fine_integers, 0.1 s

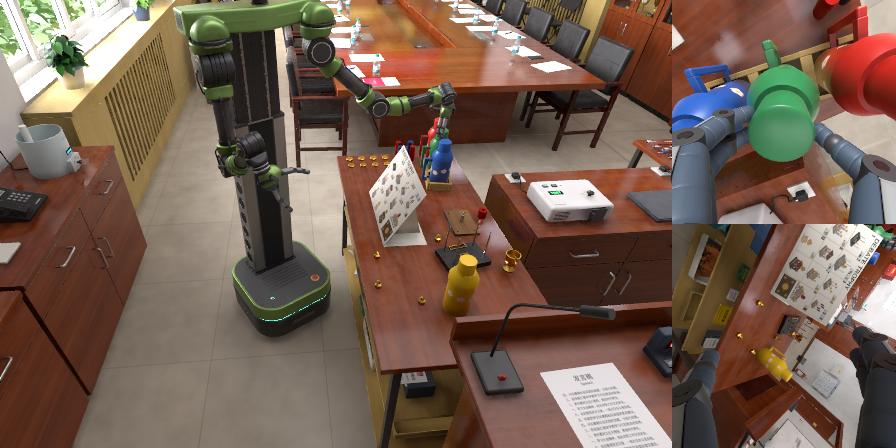R 459 -123 357, 25 76 -60, -28 65 70, 126, tips 0 -75 146, 12 74 147, -12 74 147. L 270 855 244, 2 -1 -100, -46 89 -2, 53, tips 0 34 144, 12 -36 147, -12 -36 147. Base. Camera 1579 -755 1217, -64 46 -62, 58 82 1
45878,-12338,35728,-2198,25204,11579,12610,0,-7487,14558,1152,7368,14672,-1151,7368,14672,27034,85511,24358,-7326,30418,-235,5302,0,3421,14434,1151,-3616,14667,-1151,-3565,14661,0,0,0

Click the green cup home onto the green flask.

45871,-12353,35709,-2199,25203,11581,12610,0,-7487,14558,1151,7368,14672,-1151,7368,14672,27012,85489,24327,-7324,30420,-229,5750,0,3721,14434,1152,-3916,14667,-1151,-3865,14661,16,-16,1
